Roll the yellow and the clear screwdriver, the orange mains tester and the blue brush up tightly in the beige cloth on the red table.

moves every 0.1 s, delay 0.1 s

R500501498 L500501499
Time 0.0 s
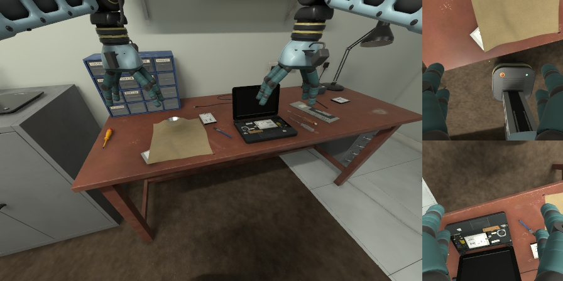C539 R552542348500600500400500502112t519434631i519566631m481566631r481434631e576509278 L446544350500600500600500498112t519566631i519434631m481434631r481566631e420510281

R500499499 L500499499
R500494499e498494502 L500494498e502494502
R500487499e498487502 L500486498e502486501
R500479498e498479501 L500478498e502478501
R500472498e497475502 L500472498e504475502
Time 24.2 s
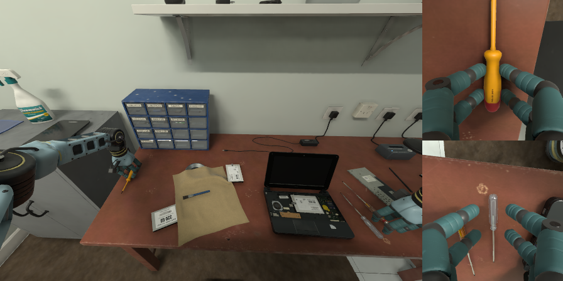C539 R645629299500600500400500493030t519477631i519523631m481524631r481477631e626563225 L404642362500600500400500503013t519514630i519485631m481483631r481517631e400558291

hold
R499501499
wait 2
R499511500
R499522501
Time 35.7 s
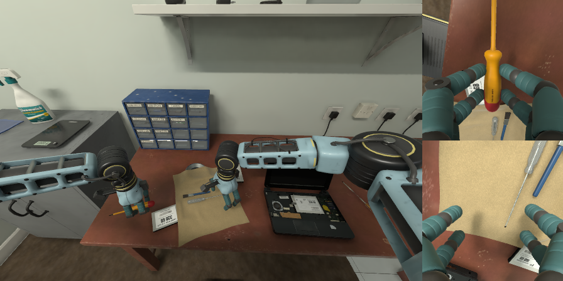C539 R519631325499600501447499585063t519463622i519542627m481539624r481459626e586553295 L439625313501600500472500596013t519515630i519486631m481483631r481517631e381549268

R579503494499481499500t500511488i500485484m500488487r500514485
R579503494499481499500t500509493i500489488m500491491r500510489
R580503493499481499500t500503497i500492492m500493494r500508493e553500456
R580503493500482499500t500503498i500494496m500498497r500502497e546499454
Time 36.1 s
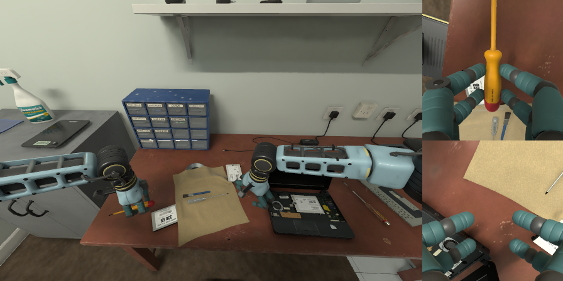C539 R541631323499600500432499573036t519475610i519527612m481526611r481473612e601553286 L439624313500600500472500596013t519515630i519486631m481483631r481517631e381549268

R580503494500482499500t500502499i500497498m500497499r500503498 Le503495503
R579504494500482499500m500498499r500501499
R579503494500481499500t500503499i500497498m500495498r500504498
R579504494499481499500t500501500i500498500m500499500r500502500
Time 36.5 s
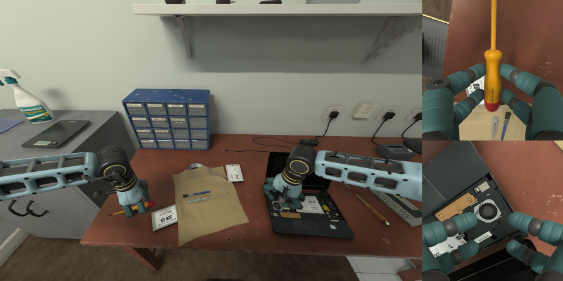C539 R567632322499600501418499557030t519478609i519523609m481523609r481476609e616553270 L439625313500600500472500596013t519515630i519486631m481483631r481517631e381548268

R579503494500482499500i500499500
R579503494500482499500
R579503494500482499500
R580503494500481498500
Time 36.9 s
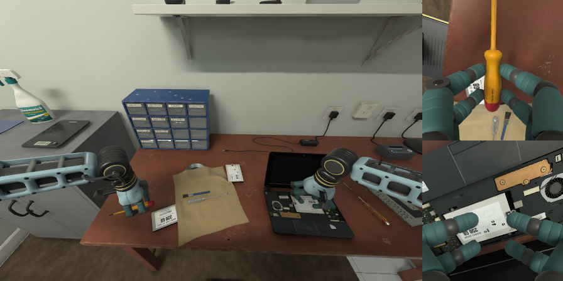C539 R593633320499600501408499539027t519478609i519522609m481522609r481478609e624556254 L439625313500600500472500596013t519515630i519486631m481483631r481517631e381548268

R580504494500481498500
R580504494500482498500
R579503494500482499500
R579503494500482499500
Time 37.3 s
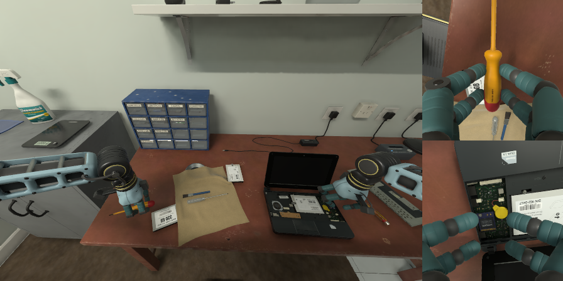C539 R619634318499600500402499519027t519478609i519522609m481522609r481478609e626558245 L439625313500600500472500596013t519515630i519486631m481483631r481517631e381548268

R579503494500481499500
R578502494500482499500
R574502494500483498500e497497517 Le501499500
R565502495500485498500
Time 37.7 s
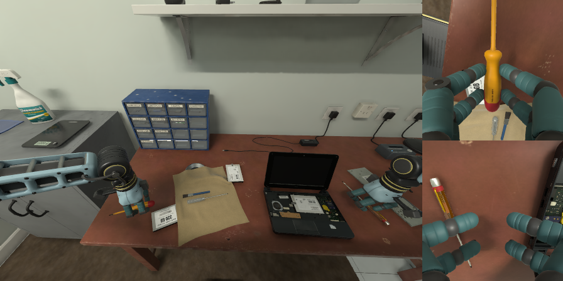C539 R645635316499600500400499498027t519478609i519522609m481522609r481478609e626559245 L439625313500600500472500596013t519515630i519486631m481483631r481517631e381548268

R545500497501489498500
R524500498
hold
hold
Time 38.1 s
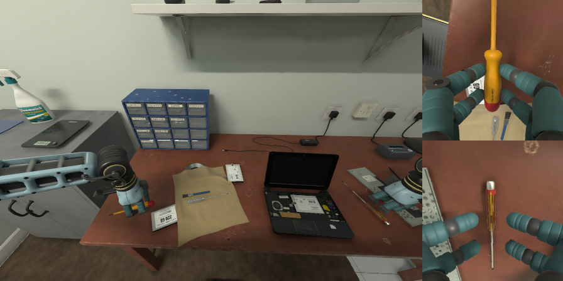C539 R659635315499600500401499486027t519478609i519522609m481522609r481478609e625558250 L439624313500600500472500596013t519515630i519486631m481483631r481517631e381548268

hold
R500500500
hold
hold
hold
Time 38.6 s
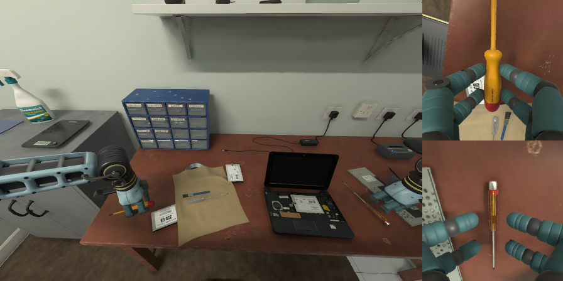C539 R659635315500600500401500486027t519478609i519522609m481522609r481478609e625558250 L439624313500600500472500596013t519515630i519486631m481483631r481517631e381548268

hold
R499500499
R498500499
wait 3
R498511499
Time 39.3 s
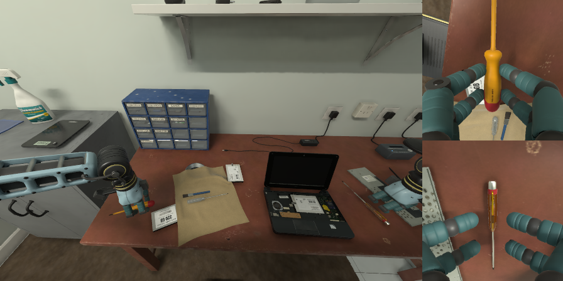C539 R659635315500600500401500486027t519478609i519522609m481522609r481478609e625558250 L439624313500600500472500596013t519515630i519486631m481483631r481517631e381548268

R498521499
R498529499
R499529499500501500500
R500526499
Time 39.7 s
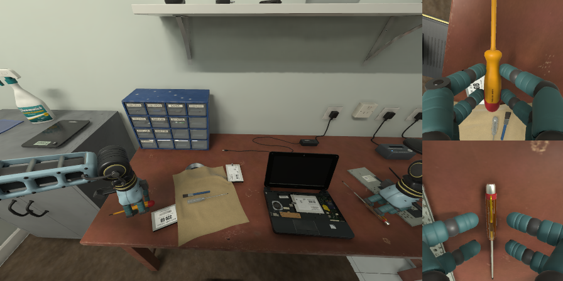C539 R659642315500600500401500486027t519478609i519522609m481522609r481478609e624560253 L439624313500600500472500596013t519515630i519486631m481483631r481517631e381548268

R500520499 Lt500489495m500520492r500481492
R500512499
hold
R499502499
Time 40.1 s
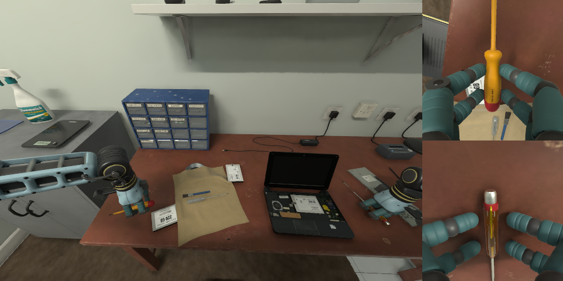C539 R659648315500600500401500487027t519478609i519522609m481522609r481478609e623561255 L439624313500600500472500596013t519515630i519486631m481483631r481517631e381548268

Rt500505500i500495500m500495500r500505500
hold
Rt500505500m500495500r500505500
Rt500505500i500496500m500495500r500505500
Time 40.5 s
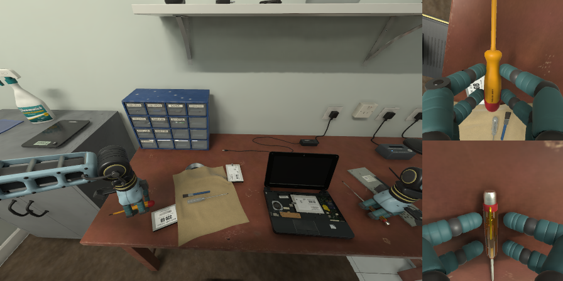C539 R659648315500600500401500487019t519483609i519518609m481518609r481482609e623561255 L439624313500600500472500596013t519515630i519486631m481483631r481517631e381548268

Rt500505500i500496500m500495500r500505500
Rt500505500i500496500m500495500r500505500
Rt500501500i500500501m500495500r500505500
Rt500501499i500498499m500498499r500502499
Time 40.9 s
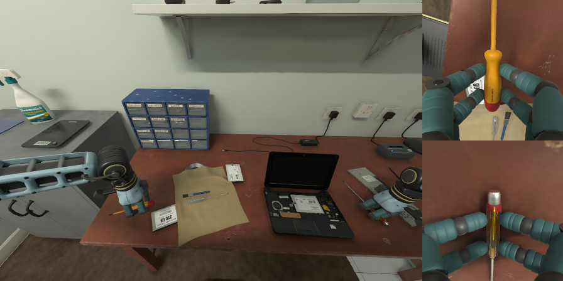C539 R659648315500600500401500487011t519488609i519515609m481513609r481487609e623561255 L439624313500600500472500596013t519515630i519486631m481483631r481517631e381548268

Rt500503497i500494496m500495496r500505496
Rt500506495i500490493m500492493r500508493
hold
Rt500505497
Ri500492495m500493495r500507495
hold
Rr500507496
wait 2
R499496500
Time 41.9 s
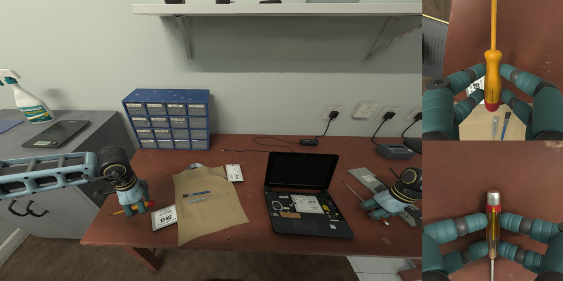C539 R659648315500600500401500487009t519488608i519513608m481512608r481488608e623561255 L439624313500600500472500596013t519515630i519486631m481483631r481517631e381548268

R499491500
R499484499
R499478498
R497467496
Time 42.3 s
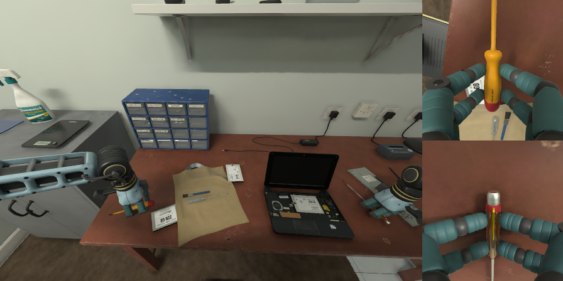C539 R659645315500600500401500487009t519488608i519513608m481512607r481488608e624561254 L439624313500600500472500596013t519515630i519486631m481483631r481517631e381548268

R492459492500498500500
R479462480500492500500
R465472467500486500500
R450485461500482500500
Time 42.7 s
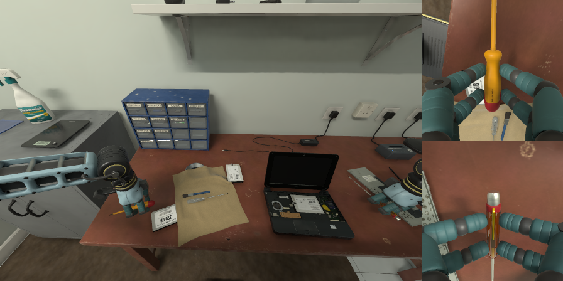C539 R656634313500600501401500484009t519488608i519513608m481512607r481488608e626558245 L439624313500600500472500596013t519515630i519486631m481483631r481517631e381548268

R440494462499481500500
R433499470499480500500m500494497
R428501479499478501500e497507473
R426501487499477501500e498506487
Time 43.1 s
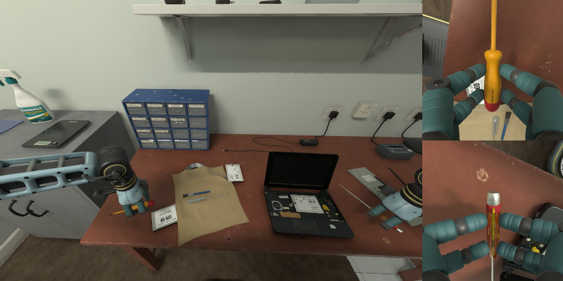C539 R638630302501600501407501464009t519488608i519513608m481511607r481489608e627561227 L439624313500600500472500596013t519515630i519486631m481483631r481517631e381548269

R424501493499476501500
R424501497499476501500
R424501500499477502500
R424501502500477502500
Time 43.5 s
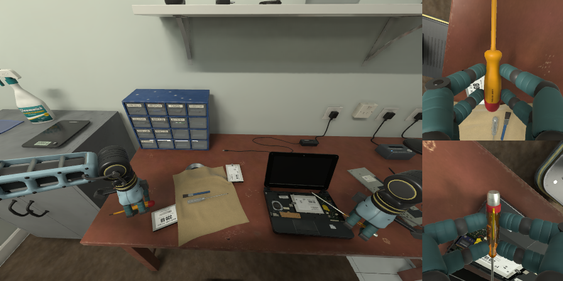C539 R614630299502600500419502441009t519488608i519513608m481511608r481489608e626562224 L439625313500600500472500596013t519515630i519486631m481483631r481517631e381548269

R424501503500478502500
R423501503500478501500
R423501503499479501500
R423502503499479501500e490487563
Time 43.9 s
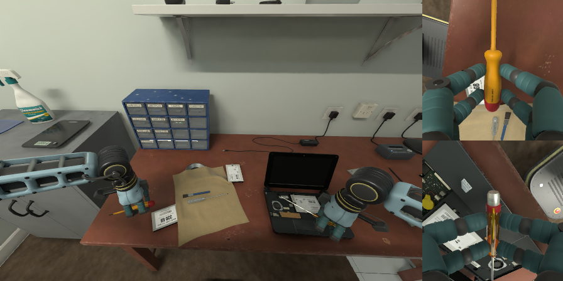C539 R590630301501600501437501422009t519488608i519513608m481511608r481489607e627560236 L439625313500600500472500596013t519515630i519486631m481483631r481517631e381548269

R424502505499478501500e483485568 Le500502500
R424502508500477502500e476485571
R426502511500477501500e466486573
R427501516500477501500
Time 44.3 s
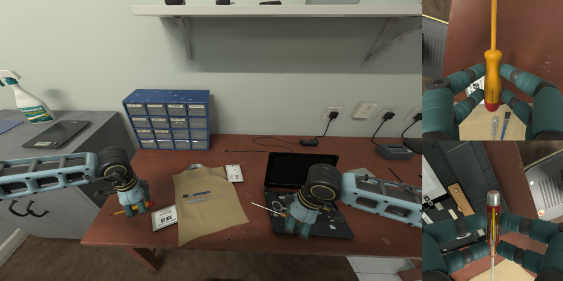C539 R565630303501600500458501409009t519488608i519513608m481511608r481489607e623556258 L439625313500600501472500596013t519515630i519486631m481483631r481517631e381548269

R428502521499477501500
R430501528499478501500
R432501533500478502500
R435501538500479502500
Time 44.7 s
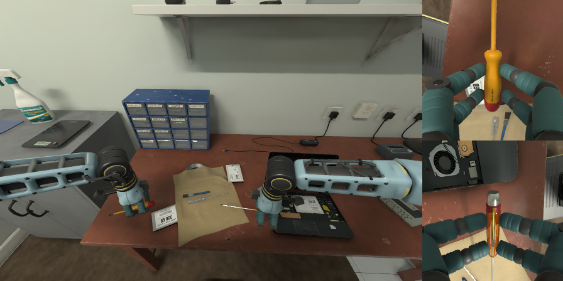C539 R542630310502600500483500402009t519488608i519513608m481511608r481489607e608553281 L439625313500600500472500596013t519515630i519486631m481483631r481517631e381548268

R439501543500479502500e441504538
R442502547500479501500e437504533
R444504548501479501500
R450513544501481501500
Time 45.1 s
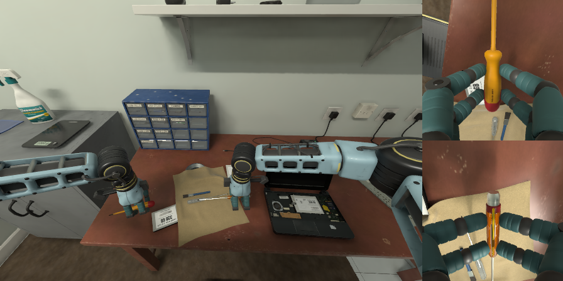C539 R522630324501600499506499400009t519488608i519513608m481511608r481489607e588554295 L439625313500600501472500596013t519515630i519486631m481483631r481517631e381548268

R458523537501484501500
R473533523501490501500
R486538511i500492494
R496535503
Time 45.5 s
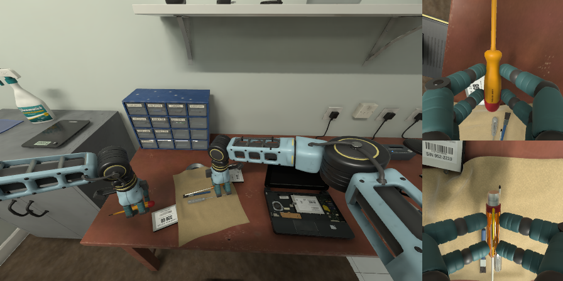C539 R508636337501600499525499403009t519488608i519513608m481511608r481489607e570559300 L440625313500600500472500596013t519515630i519486631m481483631r481517631e381548268

R499528499501499501500t500503498i500493496m500496498r500504498 Lt500489496i501519490
R500518499t500501499i500498498m500499499r500501499
Rt500499500i500501500m500501500r500499500
Rt500497500i500503500m500503500r500497500
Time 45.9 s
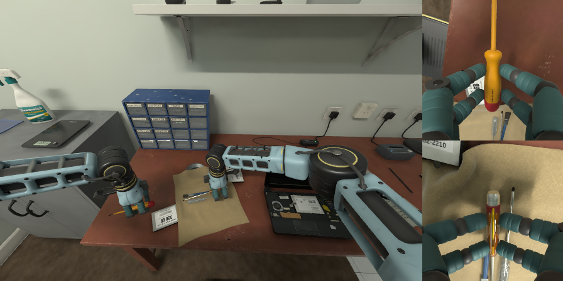C539 R506646338501600500527500404010t519487608i519514608m481512608r481489608e567565300 L439625313500600500472500596013t519515630i519486630m481483631r481517631e381548268

Rt500497500i500503500m500503500r500496500
hold
Ri500501500
Rt500499500m500502500r500498500
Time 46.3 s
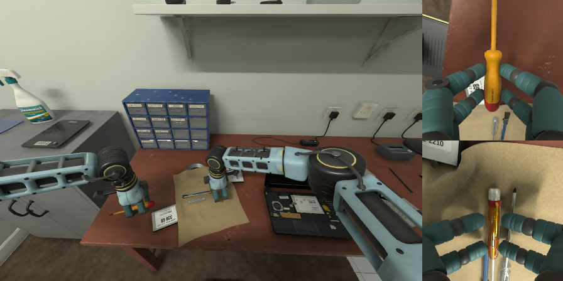C539 R506646338501600500527500404016t519485608i519517608m481515608r481485607e567566300 L439625313500600500472500596013t519515630i519486630m481483631r481517631e381548268

Rm500502501r500498501
Rt500499501i500500501m500502501
R501499499t500499501r500499501
R501494499r500499501
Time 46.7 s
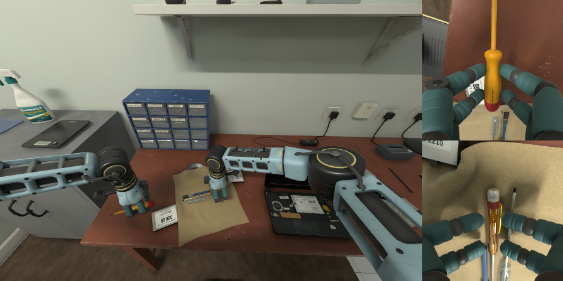C539 R506646338501600500527500404017t519484608i519517608m481516608r481483608e567566300 L440625313500600500472500596013t519515630i519486630m481483631r481517631e381548268

R501486499e502490501
R501476499e504484501
R501467499e504479501
R501463499
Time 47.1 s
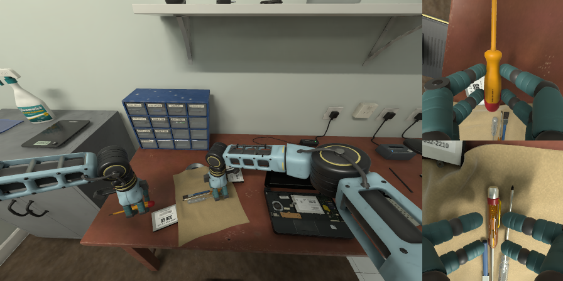C539 R506642338501600500527500404018t519483609i519517609m481517609r481483609e568563300 L439624313500600500472500596013t519515630i519486630m481483631r481517631e381548268

R501464499
R501476499
hold
hold
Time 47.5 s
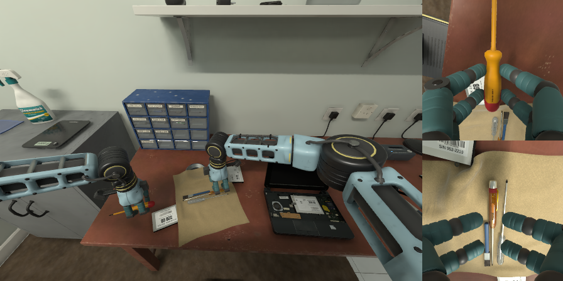C539 R506631338500600500527500404018t519483609i519517609m481517609r481483609e570557300 L439625313500600500472500596013t519515630i519486630m481483631r481517631e381548268

hold
R500500499
hold
Rt500498503i500502503m500502503r500498503
Rt500488513i500512513m500512513r500488513
Rt500472521i500530522m500530522r500471522
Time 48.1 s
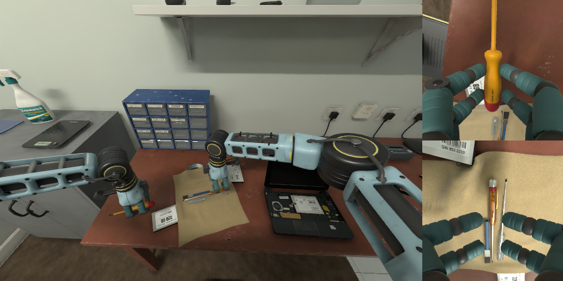C539 R506630338501600500527500404019t519482610i519517610m481517609r481482609e570557300 L440625313500600500472500596013t519515630i519486630m481483631r481517631e381548268

Rt500462518i500541519m500541519r500459519
Rt500465509i500536510m500536510r500464510
Rt500479501i500521502m500520502r500480502
Rt500491499i500511499m500511499r500489499
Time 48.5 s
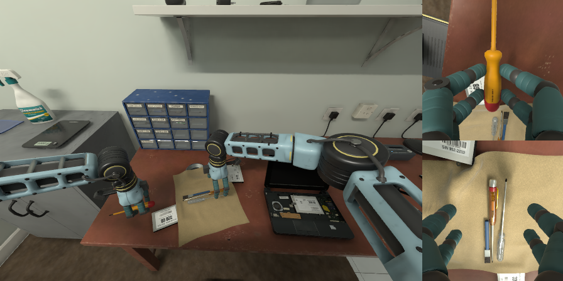C539 R506630338501600500527500404096t519443632i519555632m481555632r481445632e570557300 L439625313500600500472500596013t519515630i519486630m481483631r481517631e381548268

hold
hold
R512500491t500511500i500489500m500488500r500511500 L517500503
R525500483i500488500m500488500r500512500 L533500507
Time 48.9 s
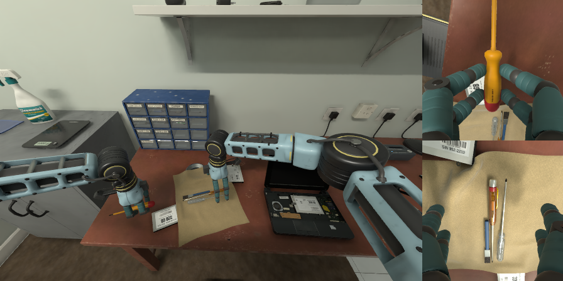C539 R506630338501600500527500404112t519434631i519566631m481566631r481434631e570557300 L439625313500600500472500596013t519515630i519486630m481483631r481517631e381548268

R538500474t500510499i500490499m500489499r500511499 L552500511i501518492m501520492r501480492
R547500469t500510499i500491499m500490499r500510499e549490484 L562500513
R551499465t500511500i500490500m500489500r500511500 L568500514
R551499463t500512500i500489500m500488500r500512500 L569500514e556494546
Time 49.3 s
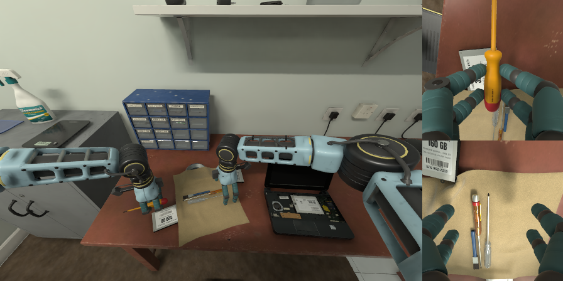C539 R516630332500600501527501404089t519448631i519553631m481552631r481448631e582555297 L453625316500600500472500596013t519515630i519486630m481483631r481517631e390545280

R551499462t500512500i500489500m500488500r500512500 L570500515
R551499464t500512500i500490500m500488500r500511500 L570500515
R547500466t500512500i500489500m500488500r500512500 L570500515
R539500472t500512500i500489500m500488500r500512500 L569501515
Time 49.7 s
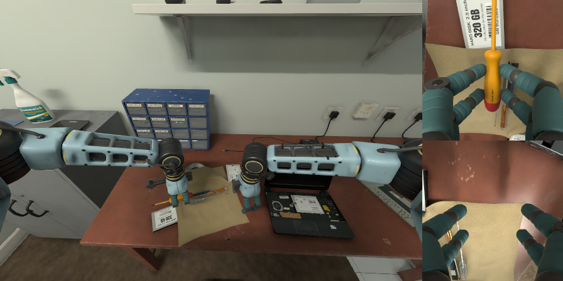C539 R533629320500600501527501404061t519464631i519541632m481538631r481461631e599552288 L475625321499600500472500596013t519515630i519486630m481483631r481517631e409544295

R526500481t500512500i500489500m500488500r500512500 L569501515
Rt500511500i500488500m500488500r500512500 L567504515
R504501496t500505500i500487500m500495500r500507500 L557514512
Rt500504500i500494500m500495500r500506500 L545526510
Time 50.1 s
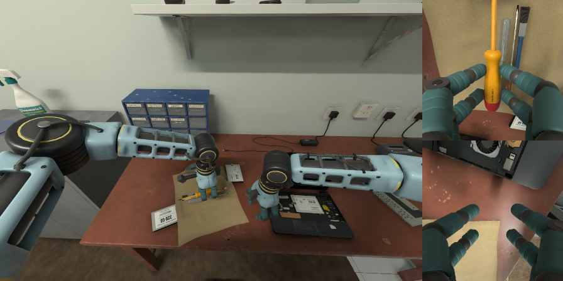C539 R543629313500600501527501404034t519478631i519528632m481524631r481475631e608552280 L498625326499600500472500596013t519515630i519486630m481483631r481517631e430547302

R499501499500500500500i500494500m500496500r500504500 L527533506
Rt500504499i500495498m500494498r500506498 L512535503
Rt500501500i500498500m500499500r500502500 L502531501
Rt500499500i500499500m500499500 L499525500t500492497i501514494m501516494r501485494
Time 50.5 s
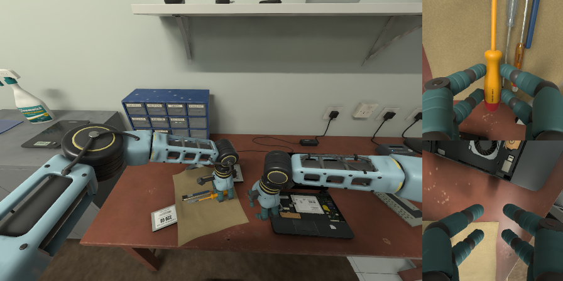C539 R543629312500600500527500404021t519483631i519519631m481519631r481481631e608552279 L510634329500600500472500596013t519515630i519486630m481483631r481517631e443554304

L499516500t500497499i500505498m500505498r500495498
Rt500499500 Lt500501500i500499500m500499500r500501500
Lt500503500i500497500m500497500r500503500
Lt500505500i500495500m500495500r500505500
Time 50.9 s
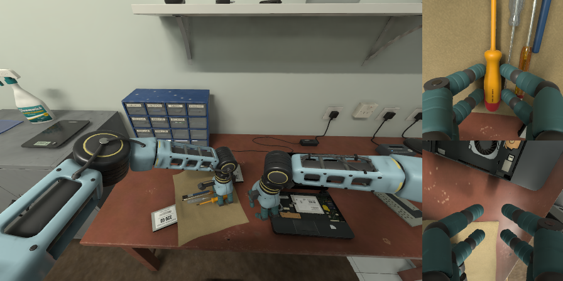C539 R543629312500600500527500404020t519482631i519518631m481518631r481482631e608552279 L510641329500600500472500596015t519516630i519484630m481482631r481518631e444557304

Lt500506500i500494500m500495500r500505500
Lm500497500r500503500
Lr500501500
hold
